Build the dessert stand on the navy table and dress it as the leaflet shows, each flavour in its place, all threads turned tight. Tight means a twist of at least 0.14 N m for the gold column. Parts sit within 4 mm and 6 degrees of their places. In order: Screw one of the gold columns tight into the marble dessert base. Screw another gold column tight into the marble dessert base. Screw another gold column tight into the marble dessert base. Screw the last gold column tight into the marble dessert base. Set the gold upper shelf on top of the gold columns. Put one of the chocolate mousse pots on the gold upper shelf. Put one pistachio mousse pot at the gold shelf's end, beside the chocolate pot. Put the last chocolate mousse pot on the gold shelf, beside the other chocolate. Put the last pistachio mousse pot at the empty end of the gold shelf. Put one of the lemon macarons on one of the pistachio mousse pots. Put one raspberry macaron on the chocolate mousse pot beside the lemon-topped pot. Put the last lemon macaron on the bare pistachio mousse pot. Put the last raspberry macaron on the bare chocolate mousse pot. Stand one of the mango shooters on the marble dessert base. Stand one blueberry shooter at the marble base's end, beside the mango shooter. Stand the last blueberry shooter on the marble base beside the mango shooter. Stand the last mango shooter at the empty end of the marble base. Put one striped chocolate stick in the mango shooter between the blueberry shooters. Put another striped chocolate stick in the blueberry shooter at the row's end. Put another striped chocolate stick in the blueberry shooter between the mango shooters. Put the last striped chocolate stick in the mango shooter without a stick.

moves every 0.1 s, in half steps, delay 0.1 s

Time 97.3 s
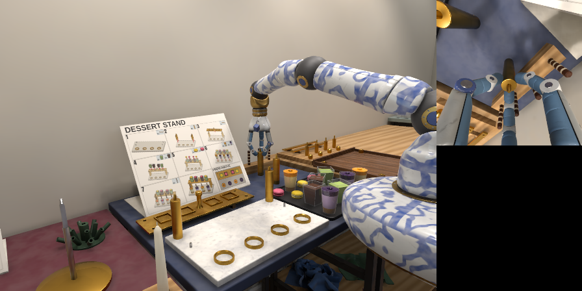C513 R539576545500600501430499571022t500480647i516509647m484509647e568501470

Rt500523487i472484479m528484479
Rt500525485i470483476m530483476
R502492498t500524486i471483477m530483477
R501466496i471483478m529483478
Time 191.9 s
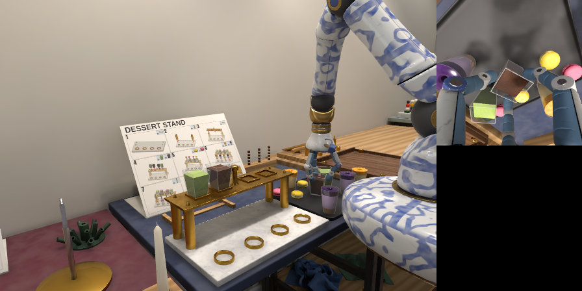C513 R581584487499600501411499545047t500471645i530515646m470514646e578458436

Ri490497498
Rt500502500
hold
R500494500
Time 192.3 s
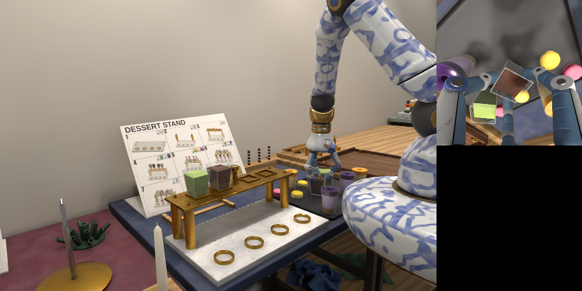C513 R581584487499600501411499545046t500473645i530514646m471514646e578458436

R498468498
R493438495500498500500
R481412486500492500500
R465402477500488500500
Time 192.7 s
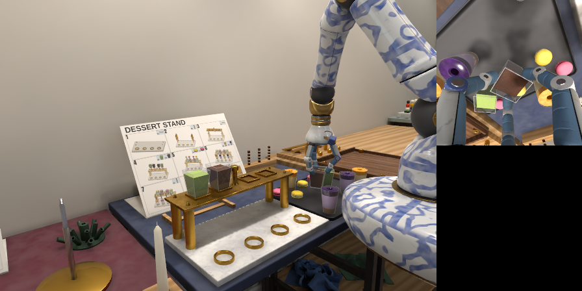C513 R580576486499600501410499544046t500472645i530514646m471514646e580454432

R448404466500480498500
R439412460500474498500
R429422453498464498500
R424432450498458498500
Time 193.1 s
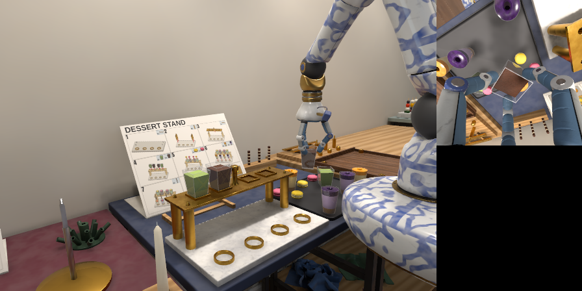C513 R567555477499600501404499526046t500472645i530514646m471514646e594445416

R417438446498452500500i490498497m510498497
R415442444498448500500
R415448442498444500500
R412454441500444500500m510498498e490502482
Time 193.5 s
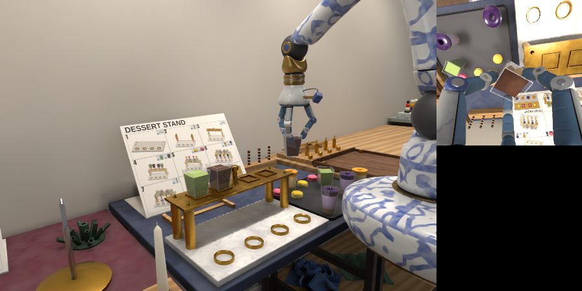C513 R550542466500600501401500490046t500472645i530514646m471514646e599443412

R408460439500444500500
R408466439498444500500
R410482441498450500500
R413498444498458502500
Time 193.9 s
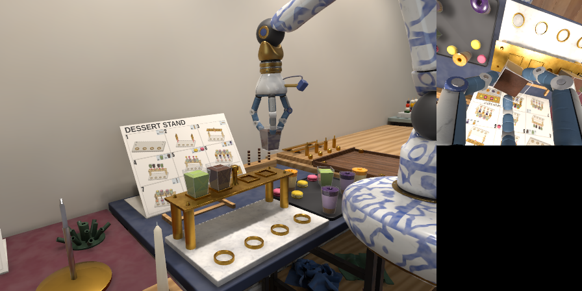C513 R533536455500600501410500456046t500473645i529514646m470514646e595444409

R429522451498468502500
R450542465498480502500
R469560480500490502500
R486564491500496502500
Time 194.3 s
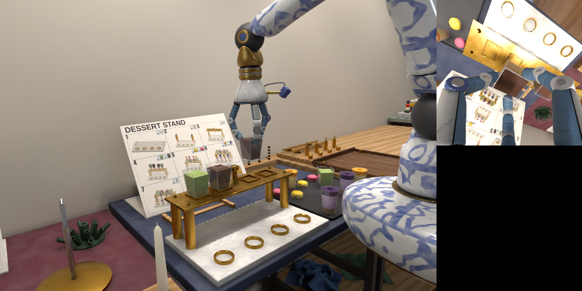C513 R519543445500600500422500438046t500473645i529514646m470514646e583448406

R495542497e478510494
Rm511498497
R502500500
hold
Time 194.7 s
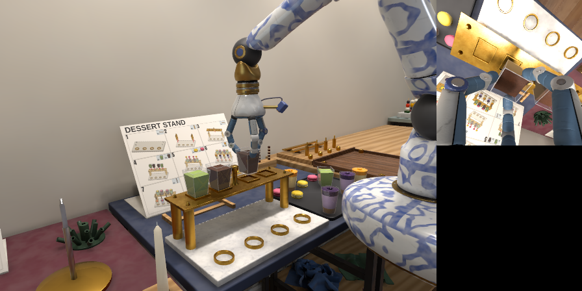C513 R518549444499600500422499438046t500473645i529514646m471514646e580450405

hold
hold
R500510500502500498500
R498520500503498495500i489498497
R498522500
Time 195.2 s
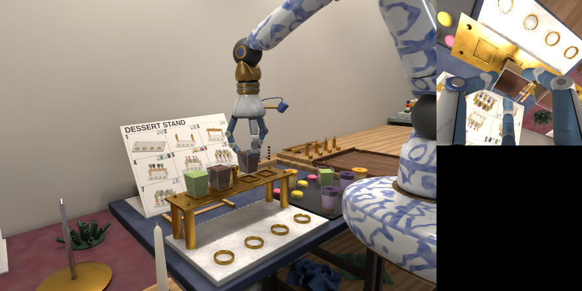C513 R518550445500600501422500438046t500473645i530514646m471514646e580450405

R500516500502500498500
R502512500
R500510500
R500506500
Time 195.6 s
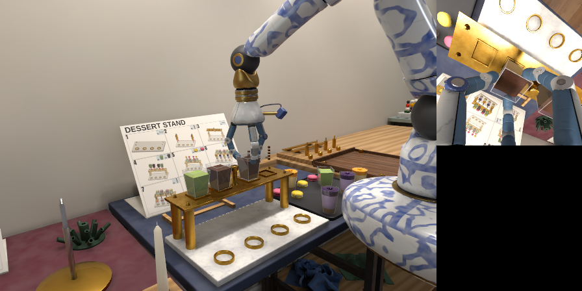C513 R518553445502600502422503437046t500473645i529515646m471514646e577451405

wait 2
Rt500501500i495499499m505499499
Rt500501500i500500501m501500500
Rt500499500i501501500m499501500
Rt500498500i501501500m499501500
R500500500500498500500t500497500i502501500m498501500
Rt500497500i502502500m498502500
